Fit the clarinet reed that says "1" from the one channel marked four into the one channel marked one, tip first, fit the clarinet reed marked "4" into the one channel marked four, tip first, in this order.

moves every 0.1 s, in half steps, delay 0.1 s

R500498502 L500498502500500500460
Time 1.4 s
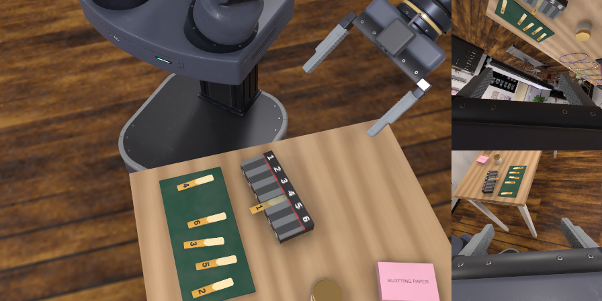C556 R402629412548563439416513448110e390574522 L531632356432563462564524427110e525574439

L498500502498502498460
R500500502 L496504502494508496460
L494508500488512492460
L492512500486516488460
L488516500480524482460
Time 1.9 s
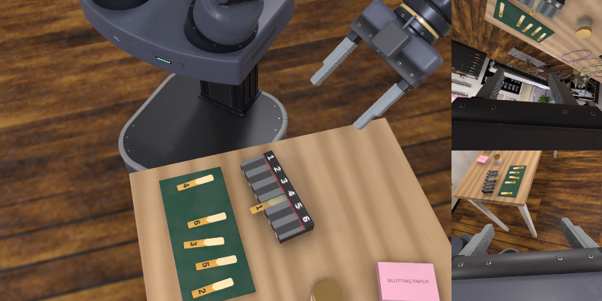C556 R402629412548563439416513448110e390574522 L530633356433564462560517422066e525574439

L484524498474532478463
L482530496468540474500
L480532498466546470500
L478534498462550470500
L478534496462550470500
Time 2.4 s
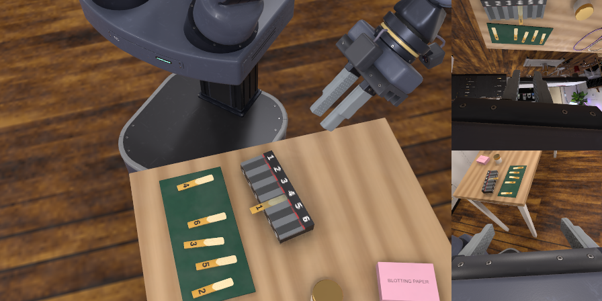C556 R402629412548563439416513448110e390574522 L525641355436569467530483406022e526575438

L478536496462550470500
L478534496464552472500
L480534498464554472500
L480532498464554474500
L478532496464554474500
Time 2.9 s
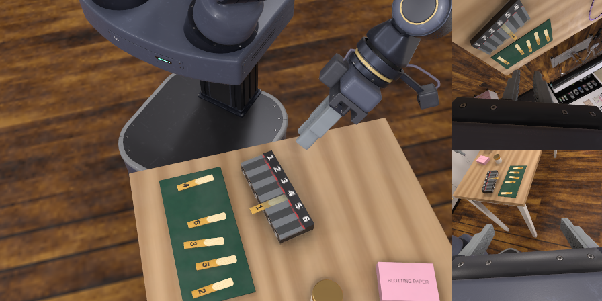C556 R402629412548563439416513448110e390574522 L520650353440575472477451416022e526575436

L480532496464554476500
L480534496464556476500
L480532496464556476500
L480532496466556476500
L482530498466556478500
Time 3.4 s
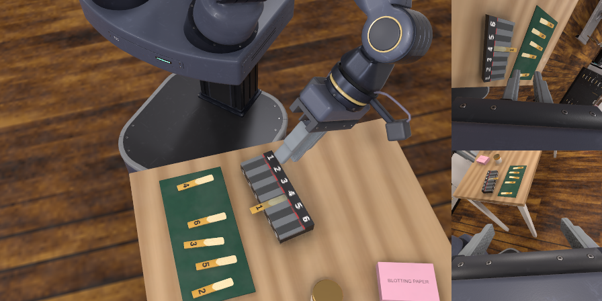C556 R402629412548563439416513448110e390574522 L514659352445580477432440458022e527576432

L480532496466558478500
L480530496466558480500
L480532496466558480500
L480530496466558480500
L480530496466558480500
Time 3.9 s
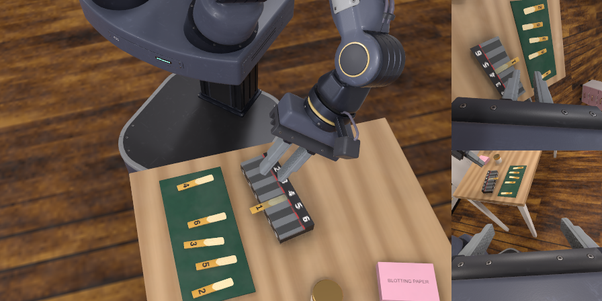C556 R402629412548563439416513448110e390574522 L509668350449583480414452518022e528578428

L482530496466558480500
L480530496468558482500
L482528498468558482500
L482526496470556484500
L484524496472550486500
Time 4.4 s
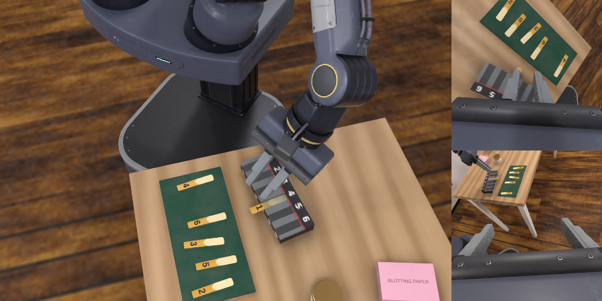C556 R402629412548563439416513448110e390574522 L504676348453586481433479571022e528580424

L486520498476542488500
L490514500482532490500
L492510500488524494500
L494508500490518496500
L498504500494510498500
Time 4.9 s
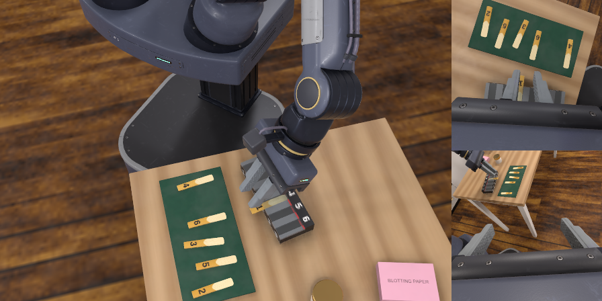C556 R402629412548563439416513448110e390574522 L501681347454587481458498591022e529582420

L500500502496504498500
hold
L500498502500500500500
hold
L500498502
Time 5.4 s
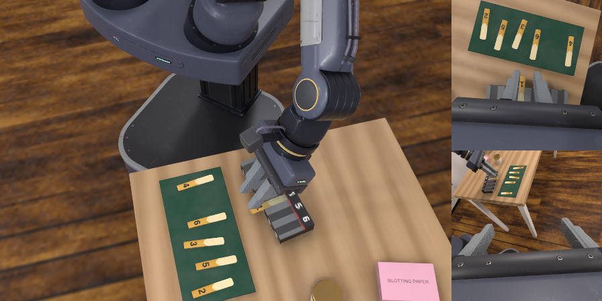C556 R402629412548563439416513448110e390574522 L501682347454587481461500592022e529582420

L500500502
L502504500
L506514498
L508522494
L506528496
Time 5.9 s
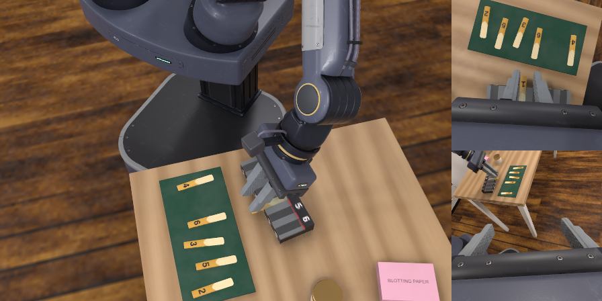C556 R402629412548563439416513448110e390574522 L501684347454587481461500592022e530583419

L504526500
L500522504
L500514502
L500508502
hold
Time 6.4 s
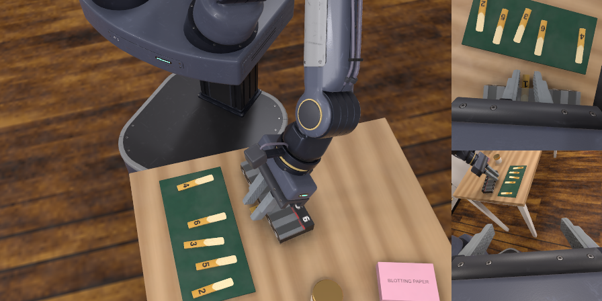C556 R402629412548563439416513448110e390574522 L502690346454587481461500592022e531586415

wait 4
L500496502
hold
hold
hold
L500498502500500500487
hold
hold
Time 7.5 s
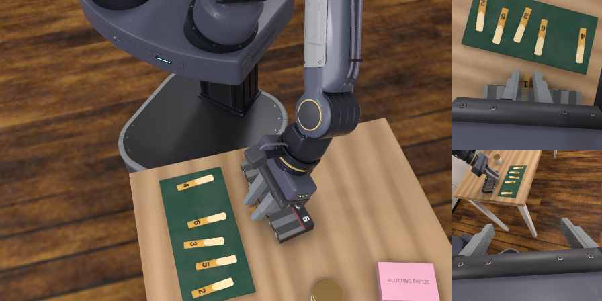C556 R402629412548563439416514448110e390574522 L502690346454587481461500592022e531586415

hold
hold
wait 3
L492498500
L484498494
L472498490
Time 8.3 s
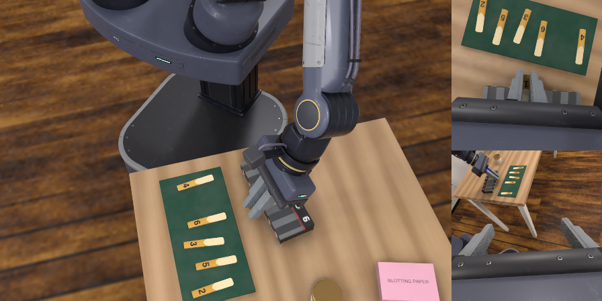C556 R402629412548563439416513448110e390574522 L501690346454587481461500592011e531586415

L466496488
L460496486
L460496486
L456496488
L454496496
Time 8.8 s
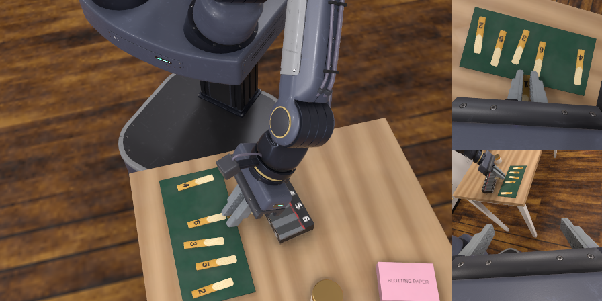C556 R402629412548563439416513448110e390574522 L491690342454587481461500592011e528587411

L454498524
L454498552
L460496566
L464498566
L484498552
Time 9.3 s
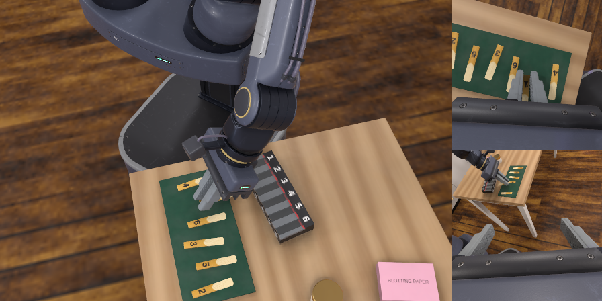C556 R402629412548563439416513448110e390574522 L480689351454587481461500592011e525584414

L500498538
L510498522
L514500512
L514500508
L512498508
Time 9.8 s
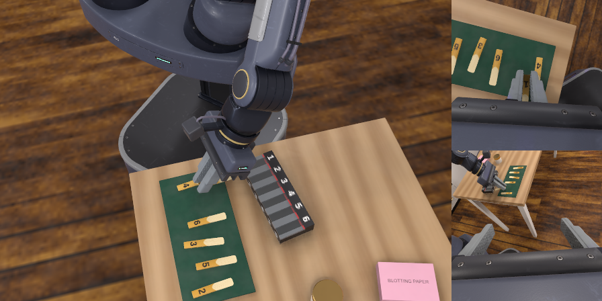C556 R402629412548563439416514448110e390574522 L480690358454587481461500592011e526581419

hold
hold
hold
L502500502500500498500
L504500502502500494500
L506500504504500490500
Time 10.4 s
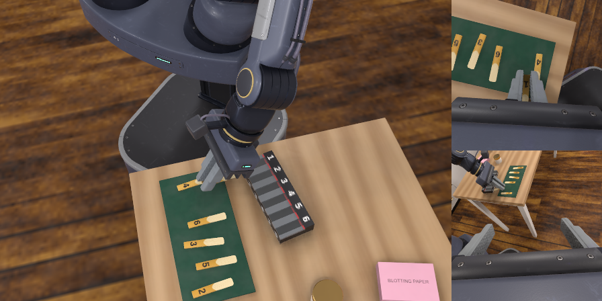C556 R402629412548563439416514448110e390574522 L481690359455587481461500592011e526581420

L506500504506500486500
L508498504506500486500
L510498504
L510498506
L510500506
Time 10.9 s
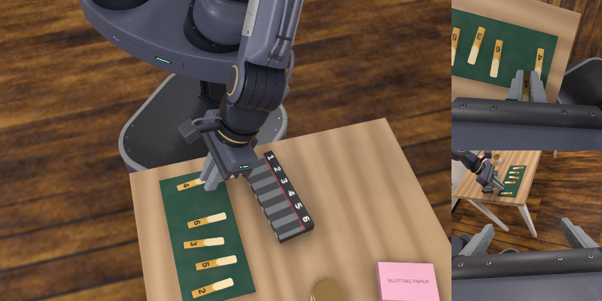C556 R402629412548563439416514448110e390574522 L483690359463592485461500592011e524580420

L508500506
L508498506
L510498506
L512498506
L512500506
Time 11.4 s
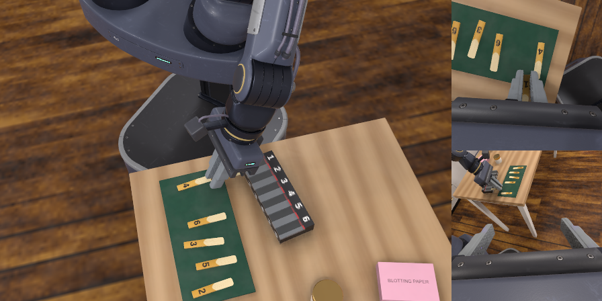C556 R402629412548563439416514448110e390574522 L486690361463592485461500592011e524580421

L510500506
L510500506
L510498508500500498500
L512498508
L512498506
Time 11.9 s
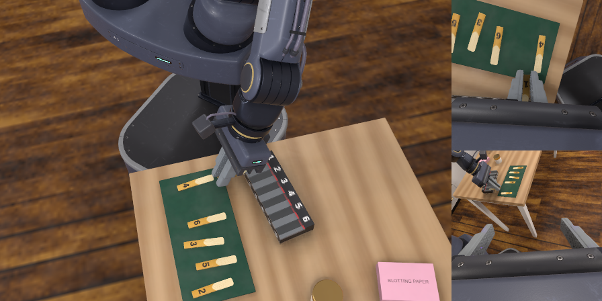C556 R402629412548563439416514448110e390574522 L488690362464592485461500592011e525579422

L512500506
L512500506
L510498506
L510498506
L510498506
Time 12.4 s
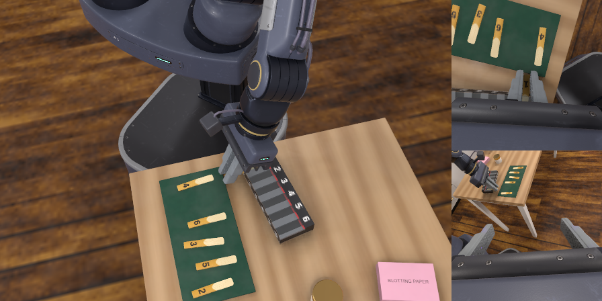C556 R402629412548563439416514448110e390574522 L491690363464592485461500592011e526579424

L512498506
L510498506
L508498506
hold
hold
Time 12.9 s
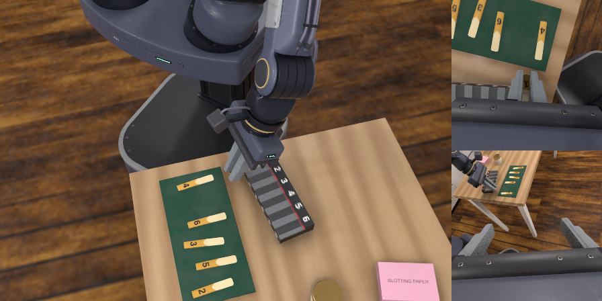C556 R402629412548563439416514448110e390574522 L494690364464592485461500592011e526579425

L502500502
hold
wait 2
L500498502500500500511
hold
hold
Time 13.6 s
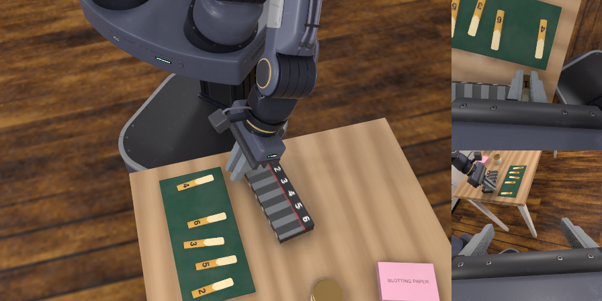C556 R402629412548563439416513448110e390574522 L494690364464592485461500592011e526579425

hold
hold
hold
L498490502
L494478500
L476470496498500504500
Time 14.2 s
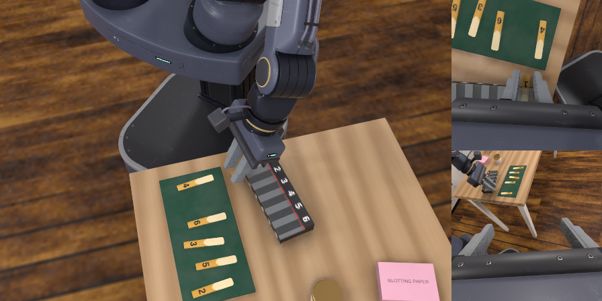C556 R402629412548563439416513448110e390574522 L494689364464592485461500592022e526578425

L454470492498502506500
L428480490496504508500
L408494487496506510500
L414506487496506510500
L432514490496504510500
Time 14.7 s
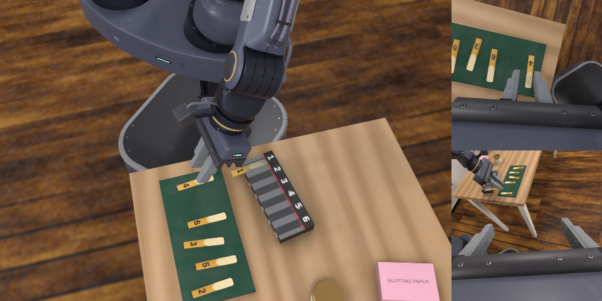C556 R402629412548563439416513448110e390574522 L477685361458589484464500593022e524578424

L460518496
L484520502
L498512502
hold
hold
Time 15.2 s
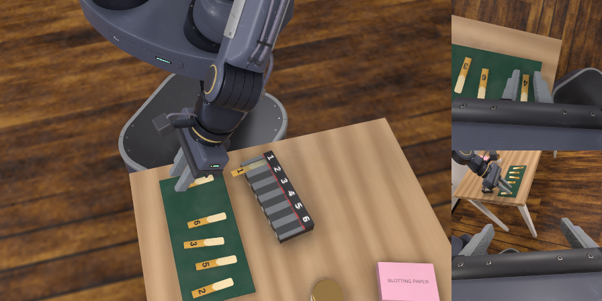C556 R402629412548563439416513448110e390574522 L470689360455588483465500594022e523581417

hold
L500502502
L500508502
L500514502500502500500
L500518502
L500516502
L502510502
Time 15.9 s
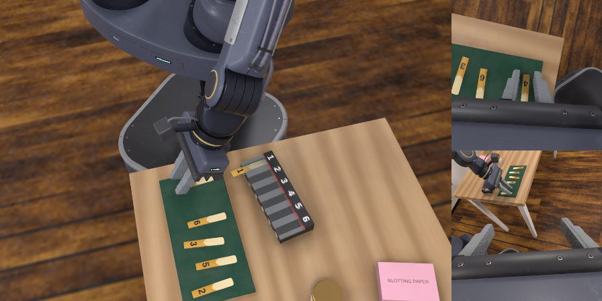C556 R402629412548563439416513448110e390574522 L470692360454588484466500594022e523583415

L502504502
hold
hold
L500498502500500500487
hold
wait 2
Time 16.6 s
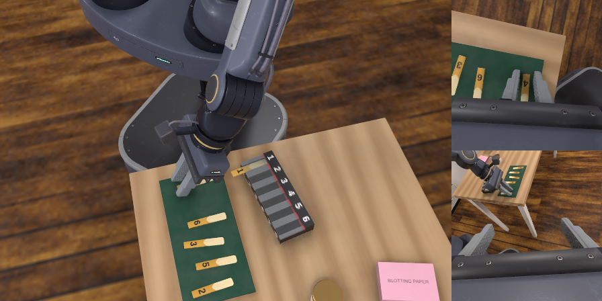C556 R402629412548563439416513448110e390574522 L470693360454588484466500594022e523583414

hold
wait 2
L500498500498500500497
hold
hold
L500490502
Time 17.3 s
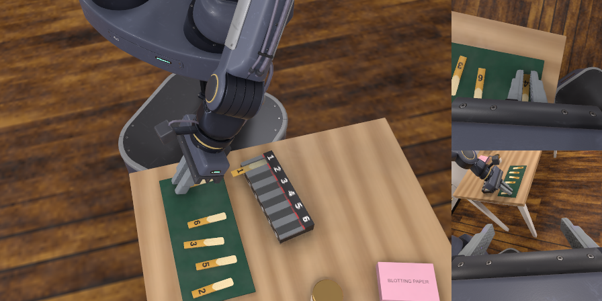C556 R402629412548563439416513448110e390574522 L470693360454587483466500594011e523583414

L502478500
L510466488
L520464470500498500500
L534478444500496500500
L544498426500494500500
